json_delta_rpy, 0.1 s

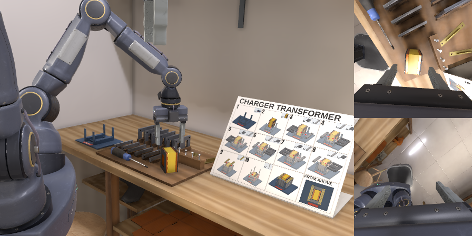R 346 -280 481, 0 0 -100, 0 -100 0, 110. L 481 245 120, 0 0 -100, 99 10 0, 75. Base. Camera 260 -889 493, 20 95 -25, 98 -20 3

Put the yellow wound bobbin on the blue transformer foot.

{"left": {"position": {"x": -0.1, "y": -0.6, "z": -12.0}}}
